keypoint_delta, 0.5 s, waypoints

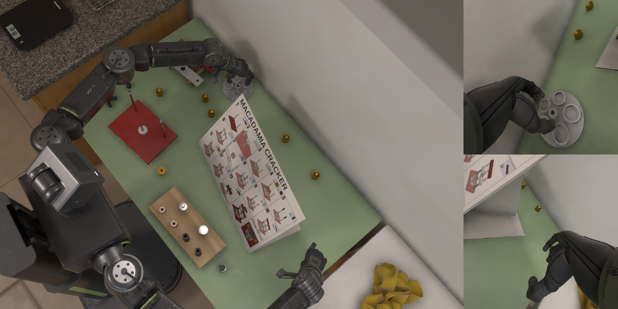R 294 1469 164, 0 100 1, 47 -1 88, 36, tips 12 6 94, 13 73 95, 5 36 62, -8 34 55, -17 33 50. L 90 1494 791, 0 100 0, -100 0 -3, 47, tips 13 -10 105, 20 -69 105, 5 -70 105, -8 -33 55, -18 -33 50. Base. Camera 1550, 4 94 33, 100 -4 0

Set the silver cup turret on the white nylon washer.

R500500500498500496502500504t500499503i500502503m500500504l500500500 L500503500496500499505499500t500502500i500498500m500499500r500500501l501500500 B500500500
